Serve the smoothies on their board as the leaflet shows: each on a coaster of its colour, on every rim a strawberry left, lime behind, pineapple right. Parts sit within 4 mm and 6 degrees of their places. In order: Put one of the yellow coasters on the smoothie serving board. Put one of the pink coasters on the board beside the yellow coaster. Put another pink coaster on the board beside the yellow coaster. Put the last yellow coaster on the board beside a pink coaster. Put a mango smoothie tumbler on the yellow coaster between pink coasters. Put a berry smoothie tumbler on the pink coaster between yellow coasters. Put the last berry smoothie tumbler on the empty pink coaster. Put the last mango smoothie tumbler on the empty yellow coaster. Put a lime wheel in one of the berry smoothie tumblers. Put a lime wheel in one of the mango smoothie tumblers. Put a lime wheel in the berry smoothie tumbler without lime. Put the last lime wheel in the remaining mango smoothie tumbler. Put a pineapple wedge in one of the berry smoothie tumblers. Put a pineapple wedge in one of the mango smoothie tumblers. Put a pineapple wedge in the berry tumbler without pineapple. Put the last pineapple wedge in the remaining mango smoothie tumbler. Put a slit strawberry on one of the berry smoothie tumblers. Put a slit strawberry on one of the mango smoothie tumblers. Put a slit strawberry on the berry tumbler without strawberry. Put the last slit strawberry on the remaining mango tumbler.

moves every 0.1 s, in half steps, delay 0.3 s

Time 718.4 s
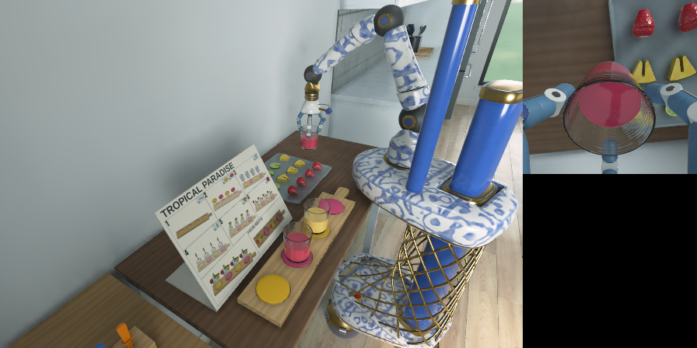C532 R551637554499600502408500462075t500454647i540523647m462522647e607524520

R511498394498464499500
R510498396497466500500
R510500396497468500500
R508502394498470499500
R508502394498474499500
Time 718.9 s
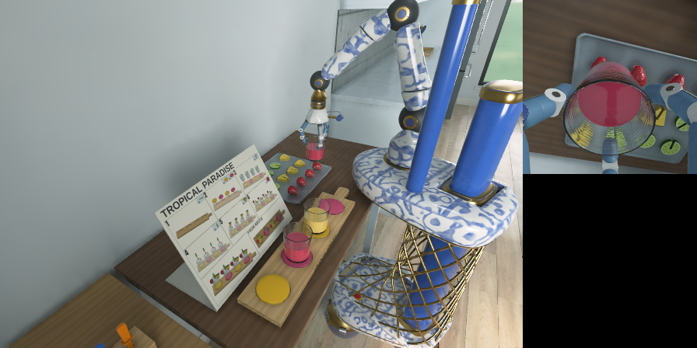C532 R553638526499600502426501433075t500454647i540523647m462522647e612520508

R508502394498476499500
R510502396497478500500
R508504394497482500500
R507508399497484500500
R508508410498488499500
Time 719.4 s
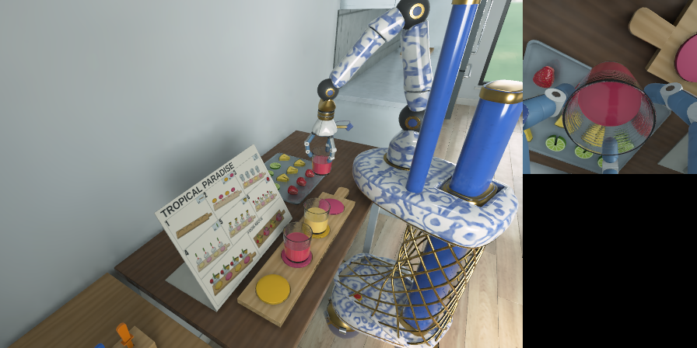C532 R556639499499600501445501417075t500454647i540523647m462522647e614518500

R506508424498490499500
R504508446
R503508463497496500500
R500504482
hold
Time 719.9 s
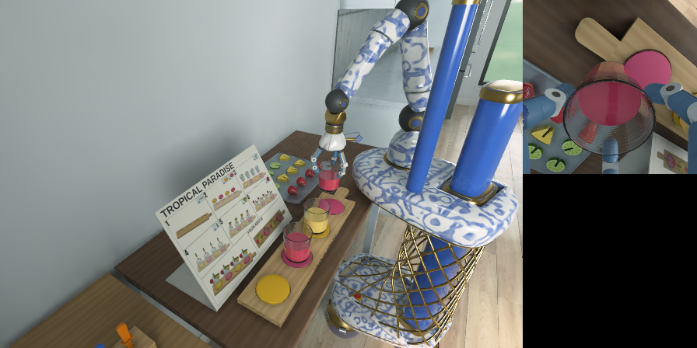C532 R558641476499600501455501411075t500454647i540523647m462522647e609519497

R500498500
hold
R501498498
R500502487
R499508476
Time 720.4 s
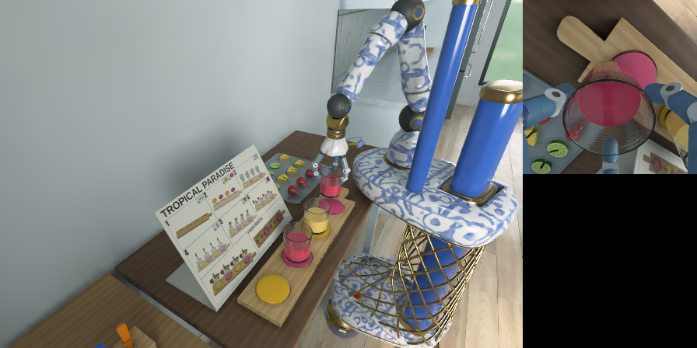C532 R558642472499600500456500410075t500454647i540523647m462522647e608520497

R498514465
R499518460498498499500
R500520466
R500520479498500499500
R501516490
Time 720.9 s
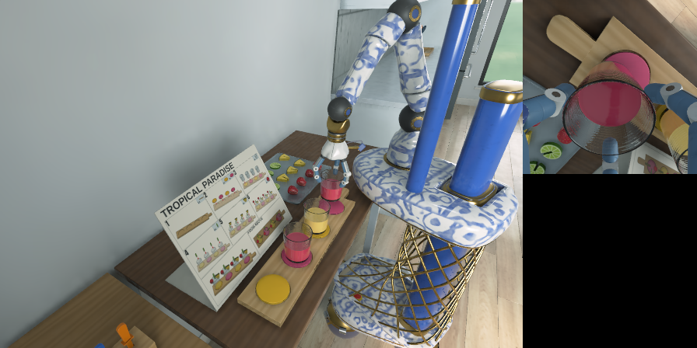C532 R558645467500600500456500410075t500454647i540523647m462522647e602522496

R500512497
R500506500500500500500
hold
Ri479489495m519488495
hold
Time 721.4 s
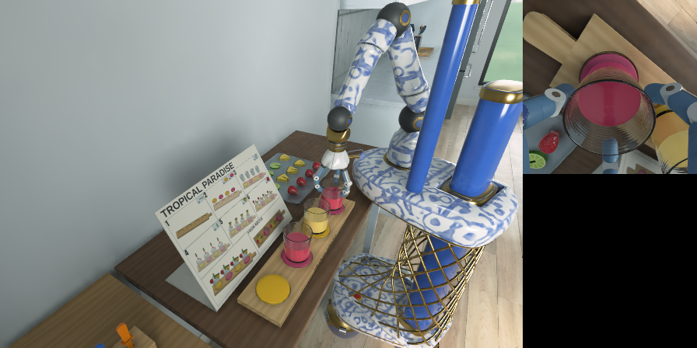C532 R558650463500600500457500410075t500454647i540523647m462522647e597524495

R502500501t500512498i484491497m515491497
Rt500504499i495497499m505497499
R500498500t500499500i501500500m500501500
Rt500499500i501500500m499501500
Rt500498500i501501500m499501500
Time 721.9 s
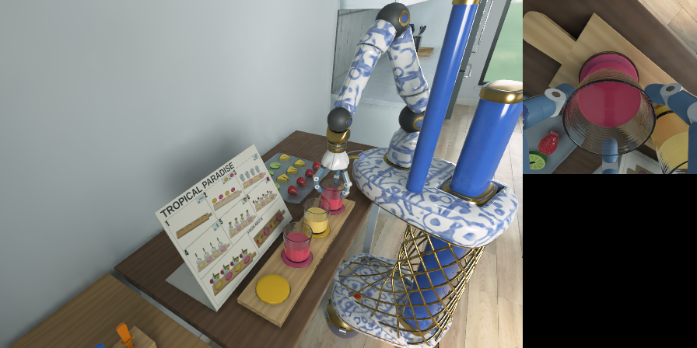C532 R558650463500600500457500410076t500453647i540523647m462522647e597524495

Rt500498500i501501500m498501500
Rt500495500i504503500m494503500
Ri504502500m494503500
Rt500497500
hold
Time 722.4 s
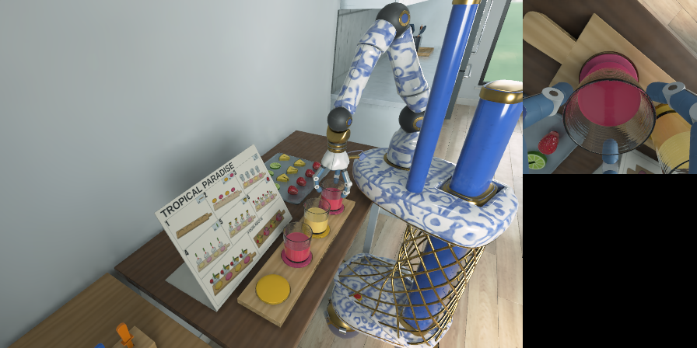C532 R558650463500600500457500410081t500450647i543525647m460524647e597524495

R502492501t500496500i504502500m496502500
R502478501m496502500
R500462500
R500450500
R500442500
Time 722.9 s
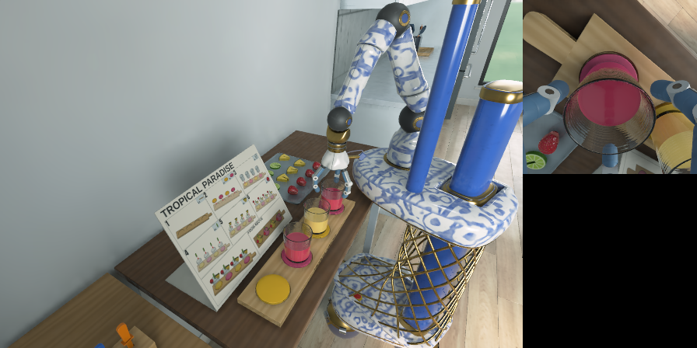C532 R558649463500600500456500410094t500445647i547527647m453527647e599523495

R500438500
R500444500
R500458500
R500476500
R500490500
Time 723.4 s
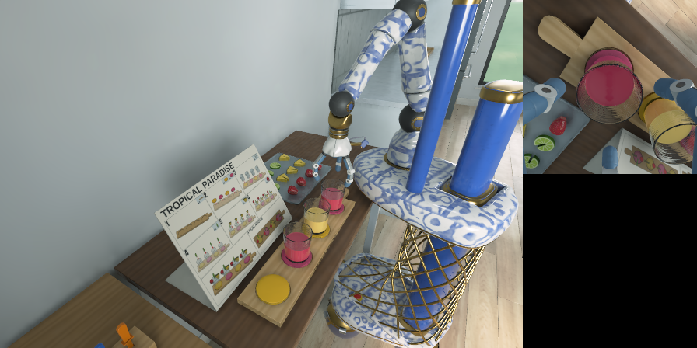C532 R558635463500600500457500410098t500443647i549528647m451528647e612519494

hold
hold
hold
hold
hold
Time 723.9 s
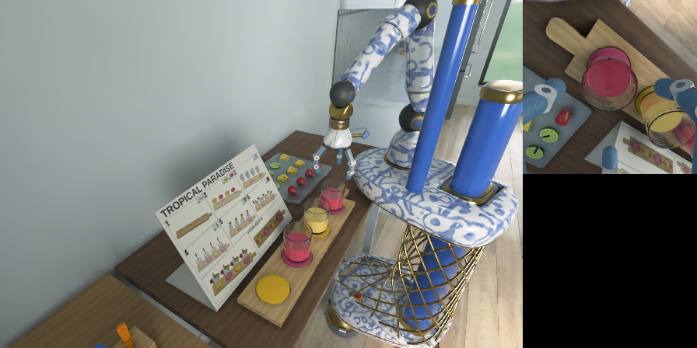C532 R558630463500600500457500410098t500443647i549528647m451528647e615518494

R499500502
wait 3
B499499500
B491496500
B478492500
B466487500
B462486500
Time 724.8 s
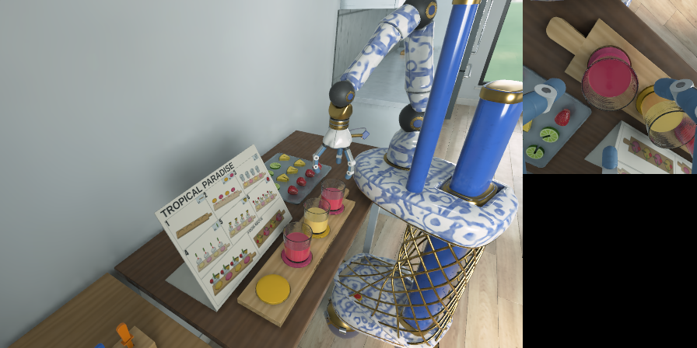C532 R558630463501600500457500410098t500443647i549528647m451528647e616518493

B466487500
B479492500
B492498501
B499504503
B499510505
